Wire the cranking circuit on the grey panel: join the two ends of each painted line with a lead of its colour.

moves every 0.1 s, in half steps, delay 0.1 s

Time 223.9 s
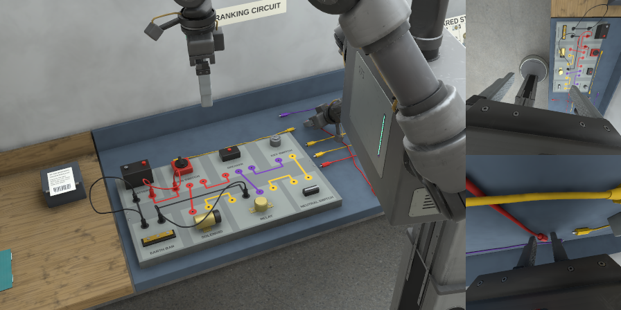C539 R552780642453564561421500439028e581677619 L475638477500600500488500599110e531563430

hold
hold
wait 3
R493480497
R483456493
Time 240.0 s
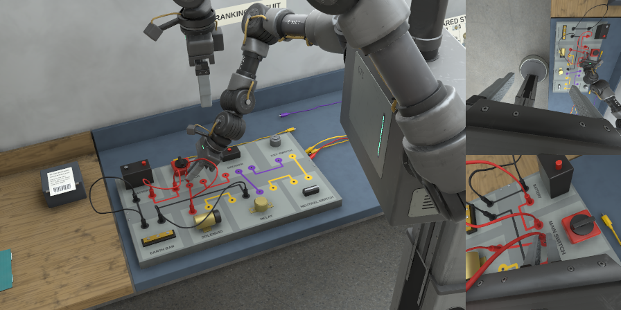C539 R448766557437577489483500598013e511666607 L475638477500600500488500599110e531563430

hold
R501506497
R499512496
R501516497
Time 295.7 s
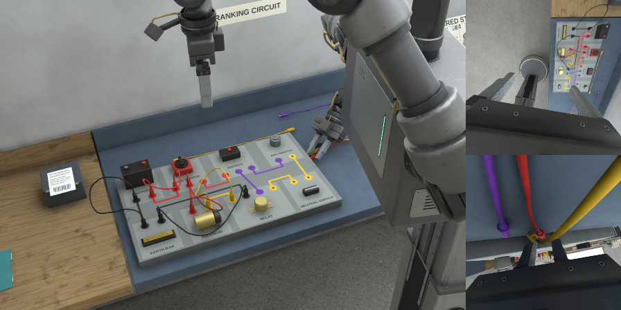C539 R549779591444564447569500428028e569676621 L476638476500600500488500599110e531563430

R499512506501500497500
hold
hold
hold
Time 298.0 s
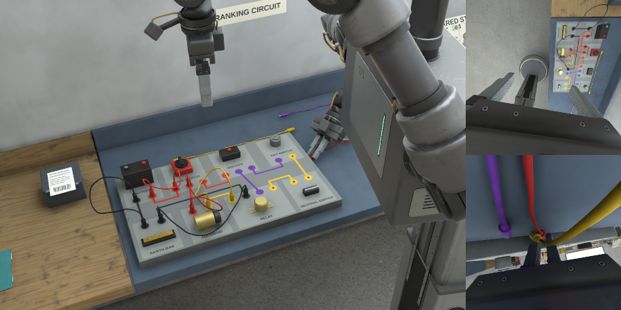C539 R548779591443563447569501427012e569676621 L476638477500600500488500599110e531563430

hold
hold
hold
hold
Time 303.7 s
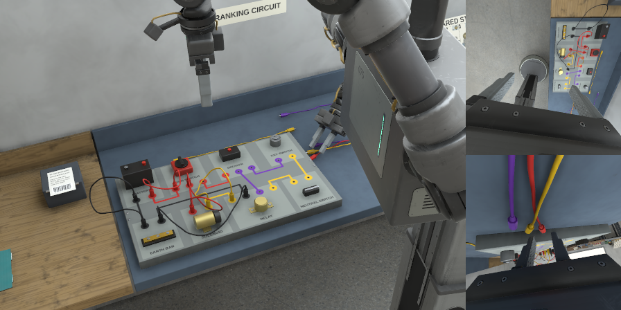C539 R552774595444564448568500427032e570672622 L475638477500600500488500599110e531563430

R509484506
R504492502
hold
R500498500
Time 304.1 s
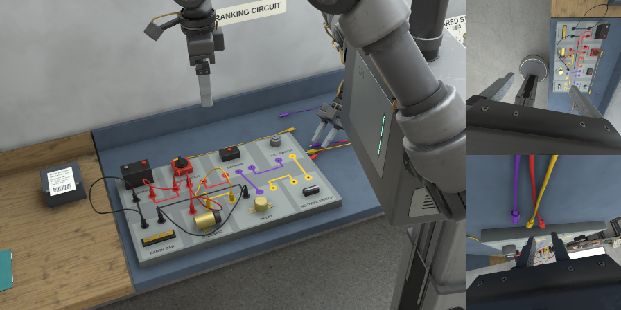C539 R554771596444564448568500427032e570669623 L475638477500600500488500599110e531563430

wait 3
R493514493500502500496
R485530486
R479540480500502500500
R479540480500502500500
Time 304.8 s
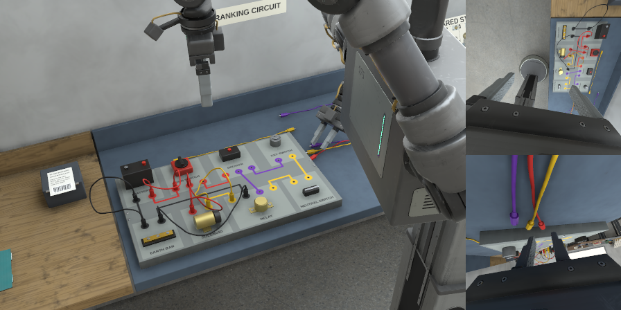C539 R553773595443564448567500426032e570671623 L476638477500600500488500599110e531563430

R483534485
R486528487
R488520494502500499473
hold
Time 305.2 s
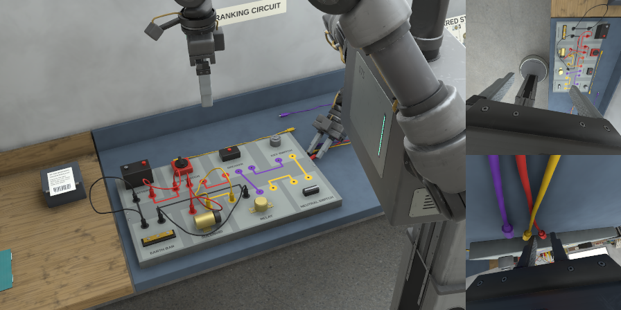C539 R549780592443564449567500426021e570677620 L476638477500600500488500599110e531563430

R500500500
hold
hold
hold
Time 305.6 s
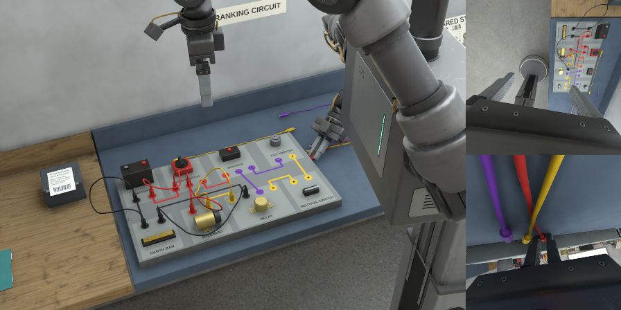C539 R549781592443564449567500426013e570676621 L476638477500600500488500599110e531563430

hold
R499478498500502500500
R501454494496504498500
R503420483486516490500
R503402469474526484500
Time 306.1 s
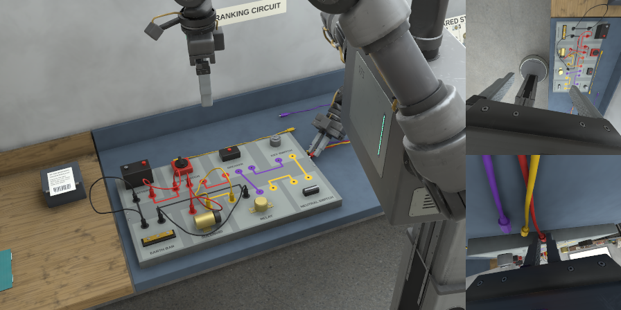C539 R549773591443564449564496423013e568670623 L476638477500600500488500599110e531563430

R503396454462536480500
R501402446454538479500
R498414441448538478500
R494424439445536477500
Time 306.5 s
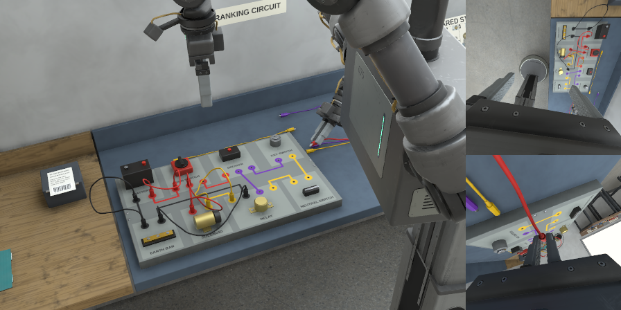C539 R549756583440560447545471415013e565661626 L475638477500600500488500599110e531563430

R488436438445536477500
R481442438444536475500
R468450440443534474500
R457460445442532472500
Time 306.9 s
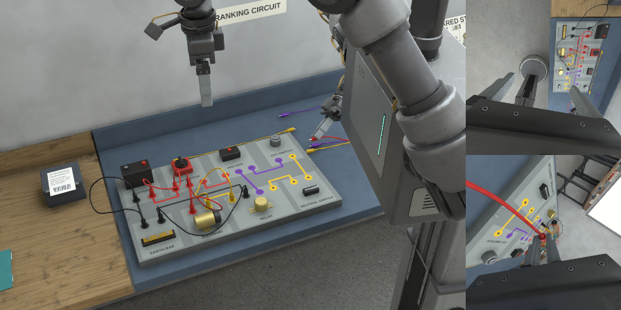C539 R546744571435550443517436425013e564657626 L476638477500600500488500599110e531563430

R445472453443532471500
R437482461446532467500
R431492470446532464500
R424496478447534462500
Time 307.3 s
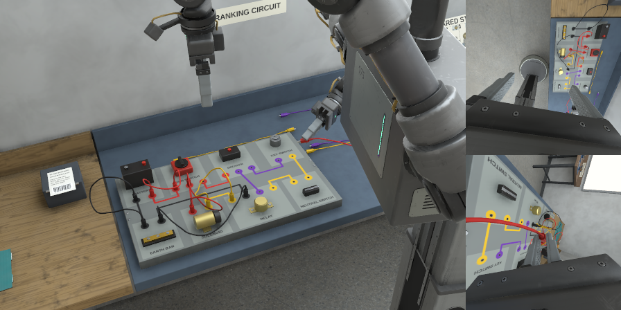C539 R534739562431541440484411457013e562657626 L476638477500600500488500599110e531563430

R424502485449536462500
R426504488452536458500
R425508491453538457500
R426508495456538458500
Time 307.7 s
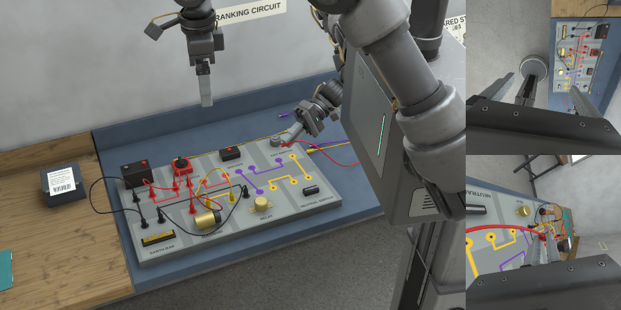C539 R520740559428540444455411494013e559657626 L475638477500600500488500599110e531563430

R426510498459542455500
R427510500462542456500
R425510501465546456500
R426510502466546458500
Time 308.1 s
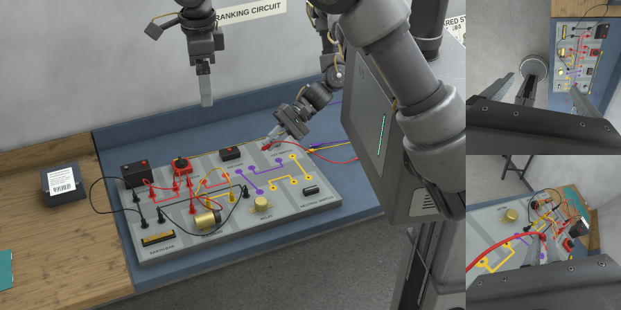C539 R507742559426547451437427527013e557657626 L475638477500600500488500599110e531563430

R426510502467550460500
R425510504470552460500
R425510504471554462500
R422510508474554462500
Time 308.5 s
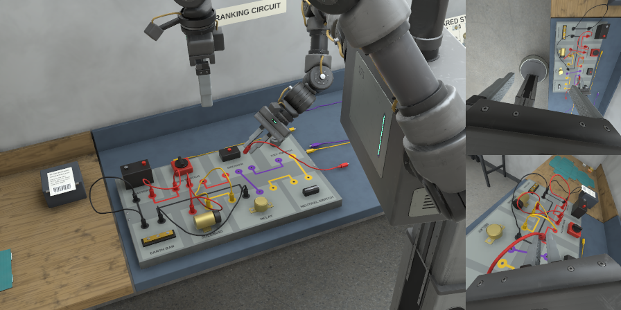C539 R493744560426557465436454561013e555658625 L476638477500600500488500599110e531563430

R424512506477554467500
R424512506479554470500
R427512504480552475500
R427514507482550478500e457532484
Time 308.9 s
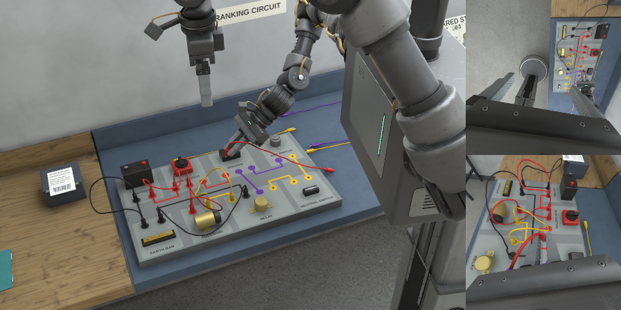C539 R478746561429568481455477586013e550662624 L475638477500600500488500599110e531563430

R424522506483550483500
R422532503481550484500
R436556498479548488500
R456576499482544491500
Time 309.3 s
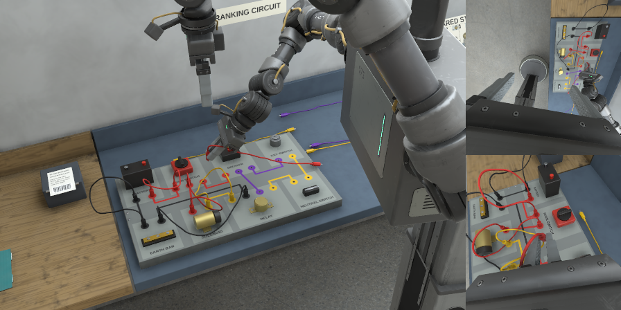C539 R463751562434575495484492598013e542671620 L476638477500600500488500599110e531563430

R479580498487528495500
R493562500494512499500
R502540499
R503522501
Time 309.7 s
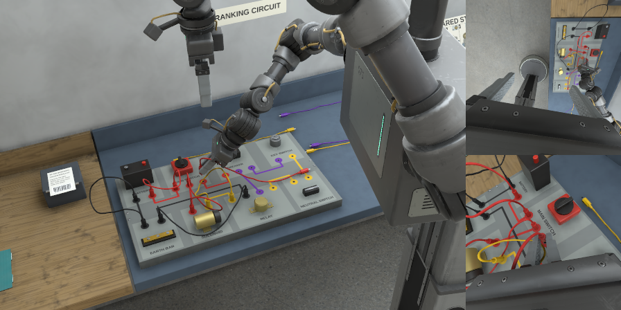C539 R459765562436576500500500600013e538683613 L475638477500600500488500599110e531563430

R502506499500500500500
hold
hold
hold
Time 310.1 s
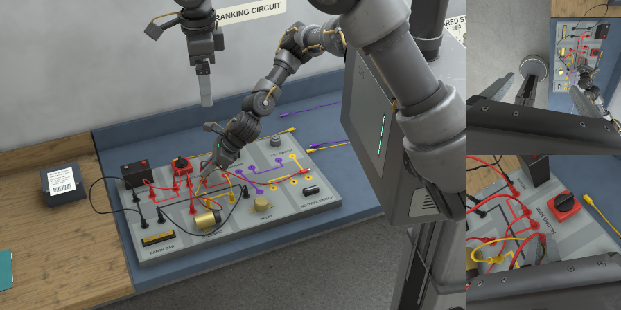C539 R459766562435576500500500600013e538685612 L475638477500600500488500599110e531563430

R500500500
R501504497
R501512494
R503516493
R502518496
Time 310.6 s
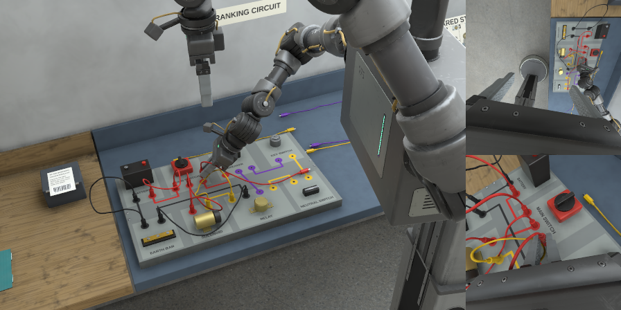C539 R459768561435576500500500600013e538686612 L476638477500600500488500599110e531563430

R502516499
R500514500
R500512500
hold
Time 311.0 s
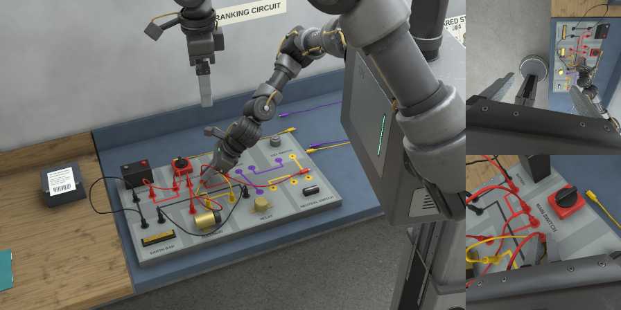C539 R459770561435576500500500600013e539688611 L476638477500600500488500599110e531563430

hold
hold
R500514500
R500520500
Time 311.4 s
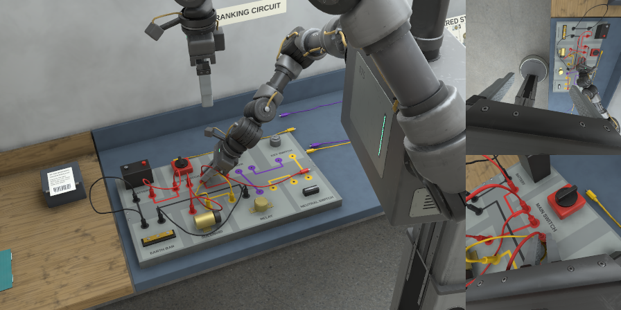C539 R459770561435576500500500600013e539688611 L476638477500600500488500599110e531563430

R500524500
R500524500
R500520500
hold
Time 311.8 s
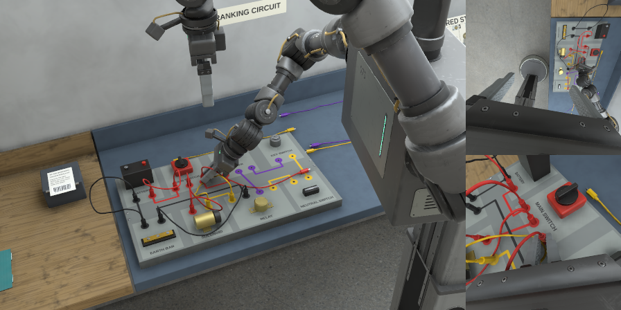C539 R459772561434575500500500600013e539689610 L476638477500600500488500599110e531563430

hold
R500520500
hold
R500516500
R500510500
R500504500
R500500500
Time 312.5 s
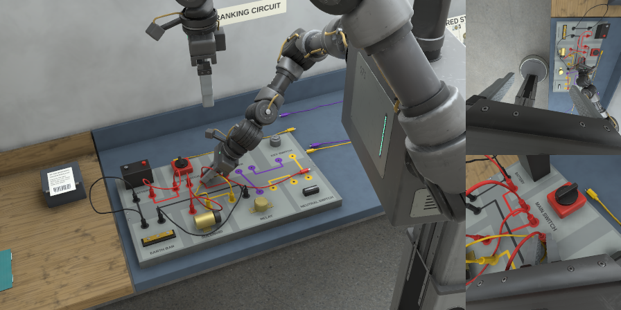C539 R459772561434575500500500600013e539689610 L476638477500600500488500599110e531563430

R500498500
hold
hold
hold
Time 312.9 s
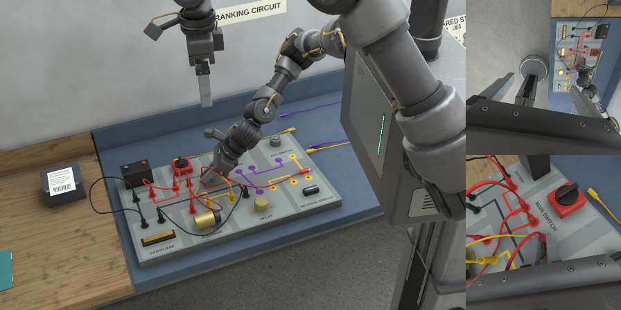C539 R459772561435576500500500600013e539689610 L475638477500600500488500599110e531563430

hold
R500498500500500500515
hold
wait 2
R507490500
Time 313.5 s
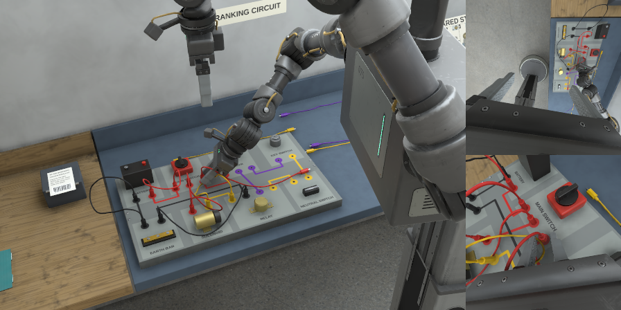C539 R459772561435576500500500600028e539689610 L475638477500600500488500599110e531563430

R520474501
R541450506501500497500
R563430510500498493500
R571424514498496487500
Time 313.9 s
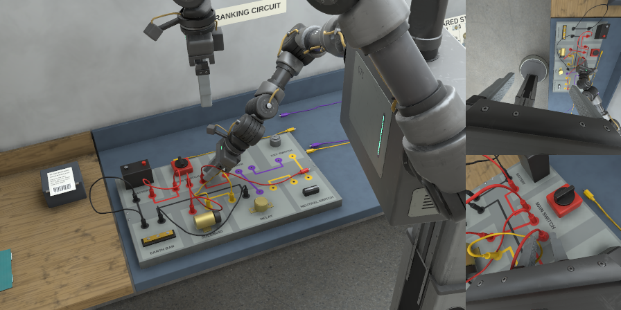C539 R464765562436577500500500600028e541681615 L475638477500600500488500599110e531563430

R565436516497492478500
R558450521493486469500
R564458529489478456500
R577466534490472446500
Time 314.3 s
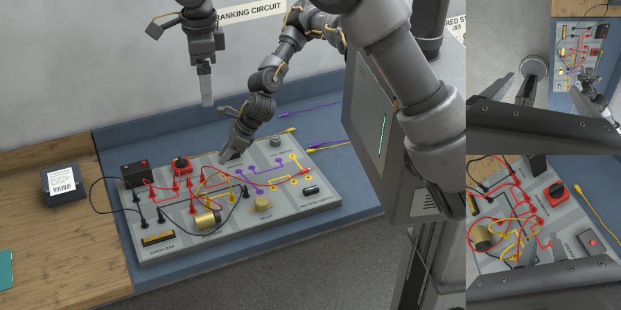C539 R477753565449586493493504600028e542664622 L476638477500600500488500599110e531563430

R588476539493468437500
R592486531498468433500
R591494522504470432500
R582498509510476437500e441536475
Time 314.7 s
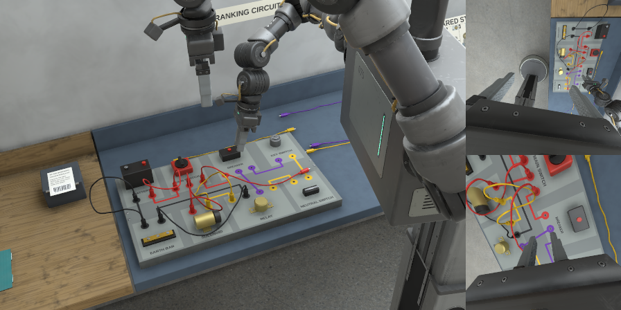C539 R491749571482597483478512597028e541657623 L476638477500600500488500599110e531563430

R568500499514484446500e428536467
R556502493516490453500e423522466
R548504489516492460500e415504462
R547506487518496459500e404486457
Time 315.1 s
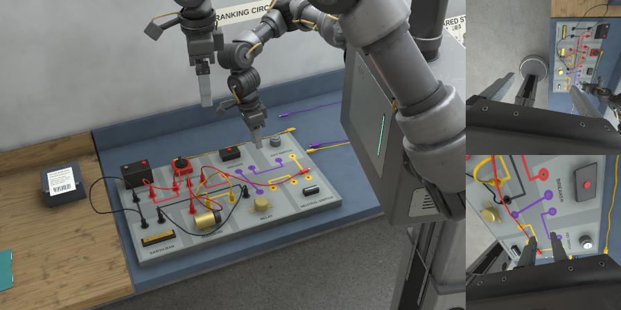C539 R506749571522597492472515595028e526662617 L475638477500600500488500599110e531563430

R551506486522498455500e394482445
R560510485526502450500e390490433
R568514482529506443500e393508419
R576526479529508443500e399526407
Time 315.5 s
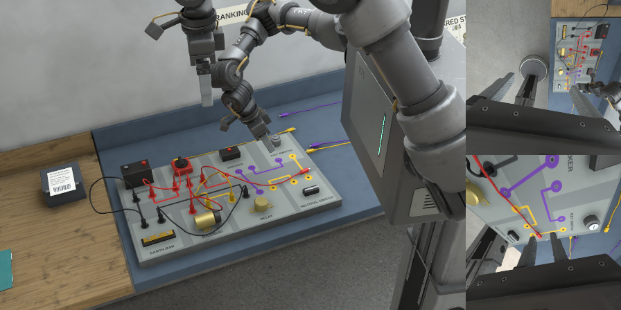C539 R515751569546589503474510596028e511660609 L476638477500600500488500599110e531563430

R579540477525510449500e415540406
R572550481519508460500e443544421
R555552491510506479500e473542451
R535546498504502492500
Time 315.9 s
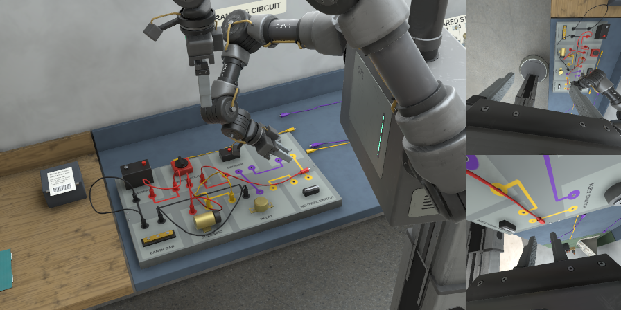C539 R529757565573567513482501598028e495666592 L475638477500600500488500599110e531563430

R518530502
R508516502
hold
hold
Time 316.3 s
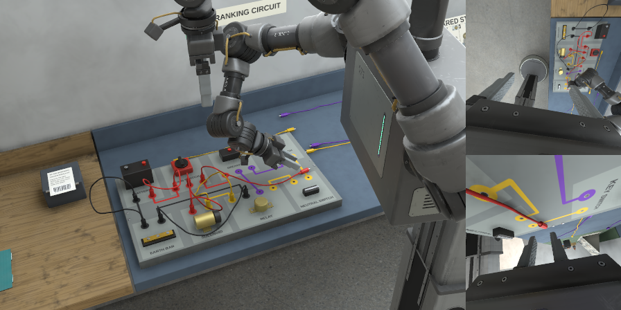C539 R533764565576564514482500598028e494671589 L476638477500600500488500599110e531563430

hold
hold
R508508502500494500500
R519518504500488500500
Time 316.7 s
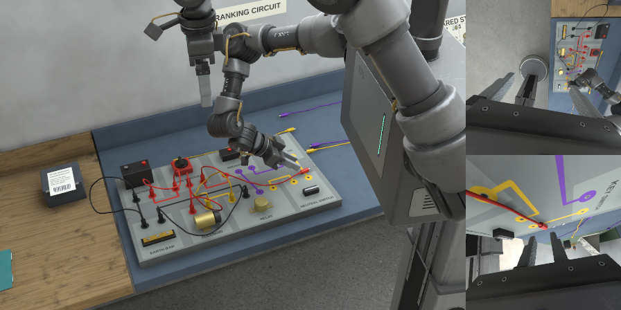C539 R534765565575564514482500598028e494671589 L475638477500600500488500599110e531563430

R528528505500484500500
R526530506498484501500
R523530506498488501500
R519526506500492500500
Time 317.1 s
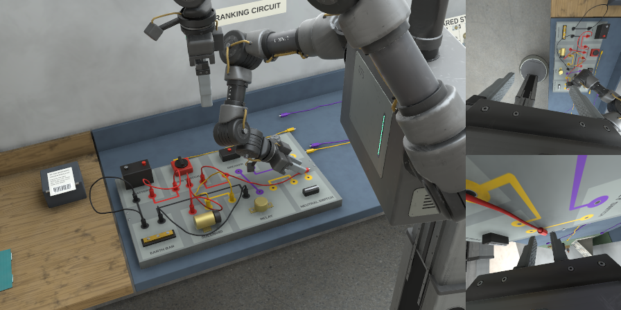C539 R539770566573564521472500596028e495676586 L475638477500600500488500599110e531563430

R512518504
R504508499500498500500
hold
R499500498500500500472
